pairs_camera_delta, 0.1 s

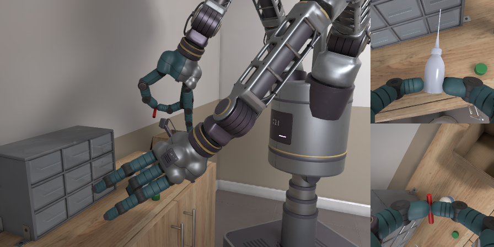R -103 -55 1044, -48 73 49, 88 40 27, 1, tips 0 -19 209, 37 133 228, 0 10 210, -37 141 225. L -121 191 816, -67 60 44, 55 2 83, 31, tips 0 32 208, 37 -134 228, 0 -27 211, -37 -134 227. Camera 442, 0 -98 -21

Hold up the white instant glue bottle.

R: position x=+3 y=-8 z=+4 rotation rx=+5.1 ry=-6.5 rz=-0.9 grip=-1 thumb thumb_x=+0 thumb_y=+3 thumb_z=-2 index index_x=+0 index_y=+0 index_z=+0 middle middle_x=+0 middle_y=-6 middle_z=-3 ring ring_x=+0 ring_y=+5 ring_z=-4 | L: position x=+14 y=-12 z=+28 rotation rx=+3.6 ry=+3.7 rz=+8.9 grip=-15 thumb thumb_x=+0 thumb_y=-3 thumb_z=-1 index index_x=+0 index_y=+0 index_z=-1 middle middle_x=+0 middle_y=+4 middle_z=-1 ring ring_x=+0 ring_y=+0 ring_z=+0
